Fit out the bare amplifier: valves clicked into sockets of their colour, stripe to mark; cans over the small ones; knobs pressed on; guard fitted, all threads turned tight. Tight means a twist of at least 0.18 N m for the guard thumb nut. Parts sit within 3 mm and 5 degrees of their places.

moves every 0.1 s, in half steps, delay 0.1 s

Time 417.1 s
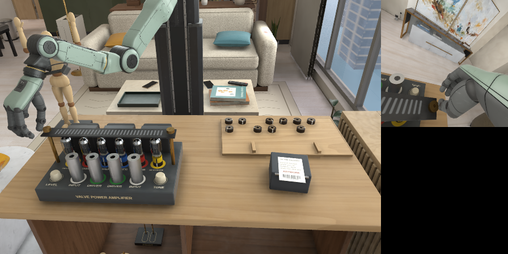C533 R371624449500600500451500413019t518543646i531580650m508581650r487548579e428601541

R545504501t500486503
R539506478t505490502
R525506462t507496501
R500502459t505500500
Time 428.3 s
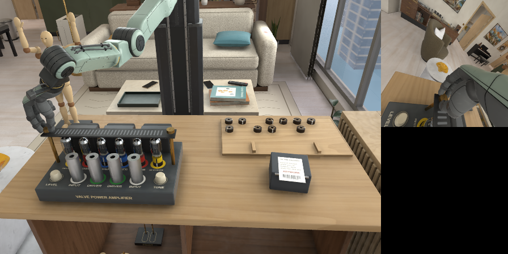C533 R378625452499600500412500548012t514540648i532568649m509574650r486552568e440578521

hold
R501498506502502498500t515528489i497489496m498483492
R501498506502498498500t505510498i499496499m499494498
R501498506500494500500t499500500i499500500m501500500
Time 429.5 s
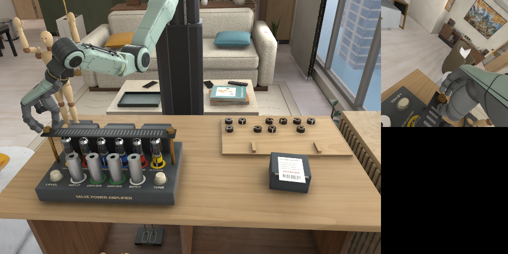C533 R378624453500600500400500492030t517531648i531580649m509581650r486549573e441598531

R500502500500422500500i499499501m499499500r500500505
R500502500500422498500i500498500r500500503
R500500500500422498500
R500500500498428498500
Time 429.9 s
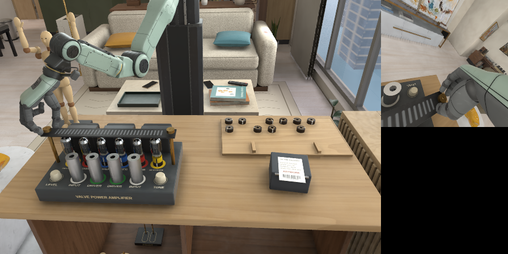C533 R378624453499600501422500437029t519532649i531580650m508581650r487549579e438607540

R500502500498440498500t500501500r500500501
R500504500500460498500t500505500i500496500m500496500
Rt500506500i500493500m500493500
Rt500505500i500495500
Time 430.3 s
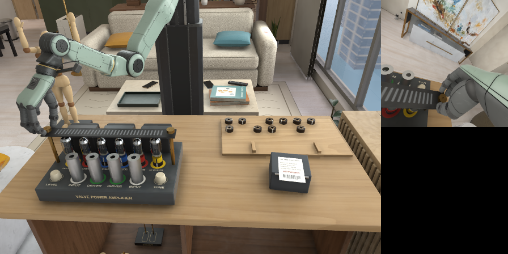C533 R378625453499600500451500413024t519535649i531578650m508578650r487549580e432607544

Rt500501500i500495500m500495500
Rt500502500i500499500m500499500
Rt502517495i498492498m500493497r500500498
R500500500t504532488i497486495m499486493r500500496
Rt505540482i497481492m499482491
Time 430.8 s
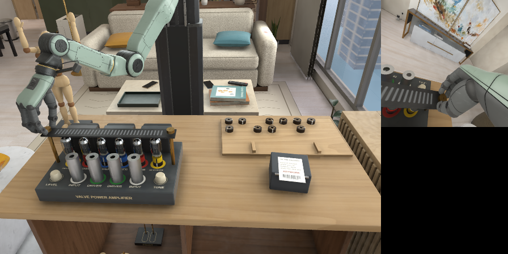C533 R378625452500600500451500413018t519537649i531573650m508574650r487549580e431607544

Rr500500496
Ri497481492m499481491r500500497
Rr500500497
Rt505538483i496482493r500501497
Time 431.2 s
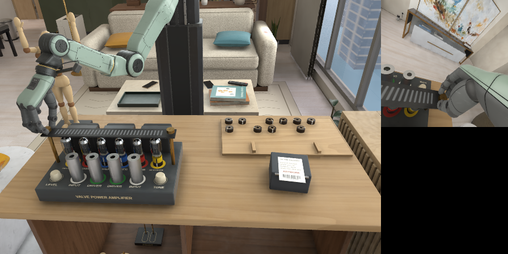C533 R378625453500600500451500413014t519539648i531572649m508573649r487549574e431607544

hold
R498498498500510500500r500501497
R498498498500524500500
R498498498498532500500r500501497
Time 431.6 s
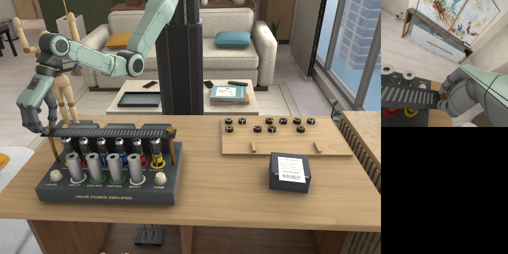C533 R378625453500600500449500414014t519539648i531572650m508574649r487550571e432607544

R498498500500536500500
R498498500500536502500
R496498503500536502500
R496498503500538500500
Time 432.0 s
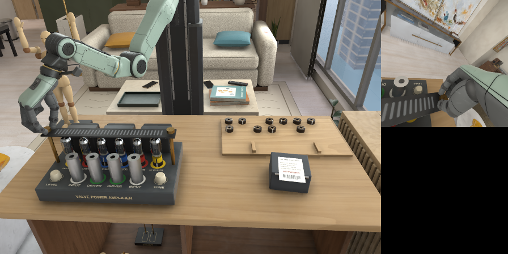C533 R379625452500600500429500429013t518540648i530569649m508575650r486551568e436608542

R496498503500538500500i498485494m499478490r500501499
R497498505500536500500
R497498505502536500500
R497498505502538500500t511537484i496488495m497476489
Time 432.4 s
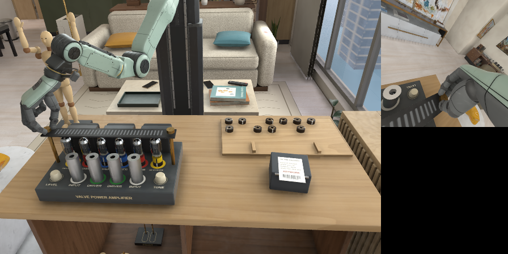C533 R379625452500600499413500450013t515540648i531568649m509576650r486552567e439607539

R497498505500538500500
R497498505500538500500
R495498505502538500500t515535485
R495496507502528500500
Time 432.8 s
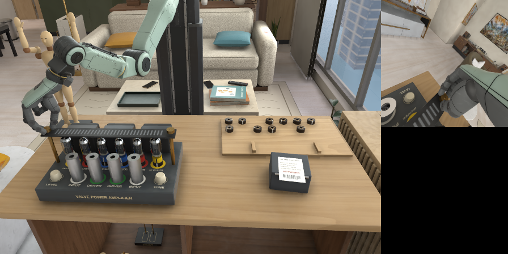C533 R379625452500600499403500475011t511542647i531568649m506576650r486552567e441603535

hold
R496496509500506500500t519534486
hold
Rt519532487i498491496m500479490
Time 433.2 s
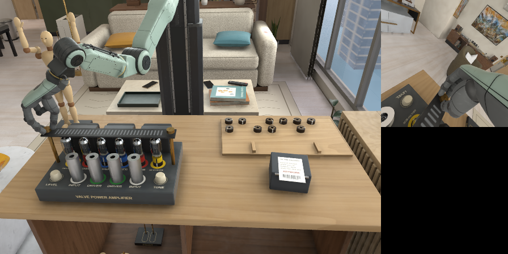C533 R379625451500600499401500486010t510542647i530567648m506576650r486552567e441601533

R496496509502502500500t510516496i499495498m501489496
R496496509502498500500t499500500i499500500m501500500
R495494507500494500500t500499500i499501500m500501500
R495494507500488500500
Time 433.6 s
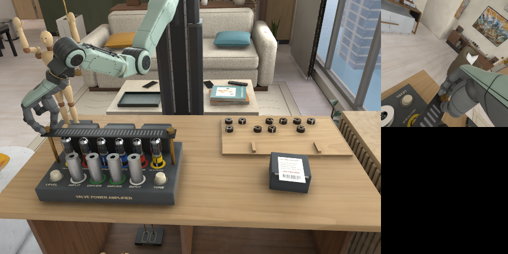C533 R379625451500600500401500483013t509540647i531568649m507577651r486552567e441601533

R496492509500486500500t501500500i499501500m499500500
R497494507500486500500t500500499m500501500
R497496507500490500500t501495500i499504500m500505500r500499501
Rt506491501i500509500m501506500r500498506
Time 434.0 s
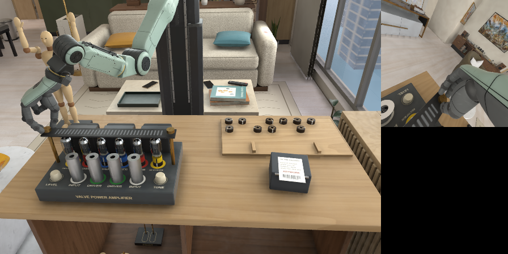C533 R378624452500600500404500473017t510539647i531571649m506578651r486552567e440603535

Rt507493501i499510499m501504499
Rt506497501i500508500m502500499r500499507
Rt504500501i500502501r500499506
R504484501500498500500m501498500r500499506
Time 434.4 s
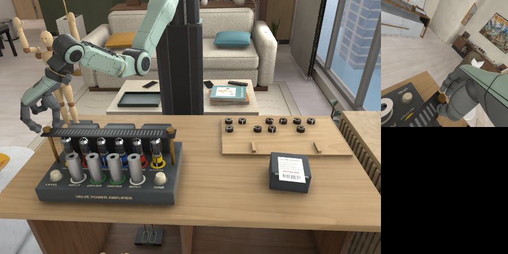C533 R378624453500600500404500473032t517531648i530582649m508582650r487549575e440603536

R508462509500492500500
R517448525500482500500i500499500
R525446546502472500500
R531448555502466500500
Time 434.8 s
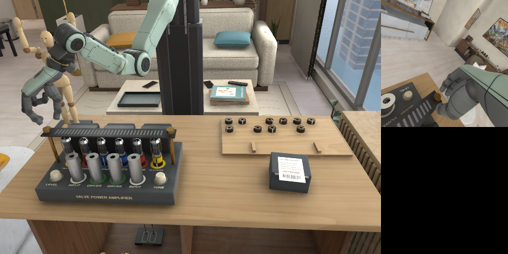C533 R381616456500600499407499463030t519532649i531581650m508581650r487548580e440604536

R531456553500466500500
R527466546502468498500
R516480528502480498500
Rt501500500
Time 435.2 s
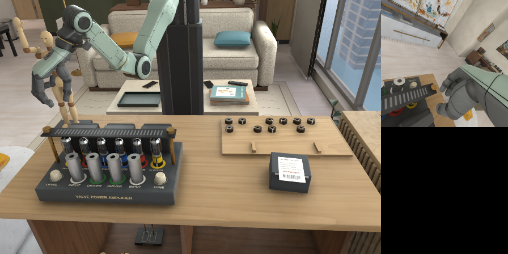C533 R387606467499600499418499442030t519532649i531581650m508581650r487548580e439610542

hold
hold
R502500502
hold
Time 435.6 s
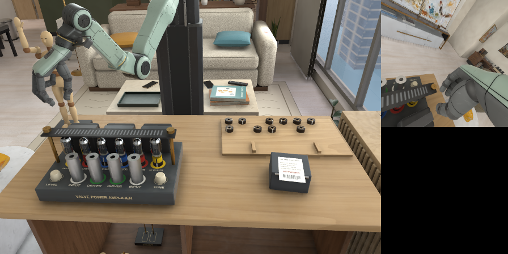C533 R387606467500600500419500441030t520532649i531581650m508581650r487548580e439610542

R500500500
hold
hold
hold
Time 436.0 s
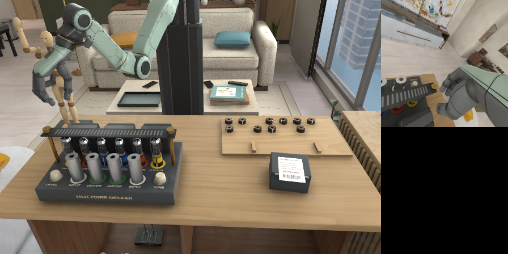C533 R387606467500600500419500441030t520532649i531581650m508581650r487548580e439610542

hold
hold
hold
hold
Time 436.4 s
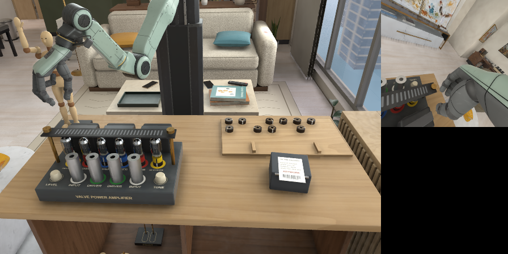C533 R387606467500600500419500441030t520532649i531581650m508581650r487548580e439610542

hold
hold
hold
hold
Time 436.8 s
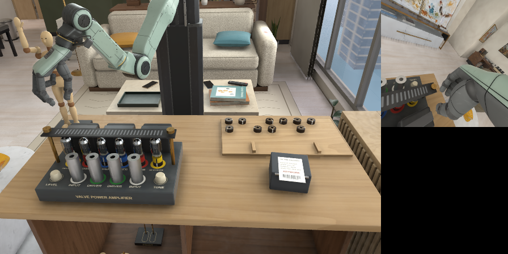C533 R387606467500600500419500441030t520532649i531581650m508581650r487548580e439610542

done
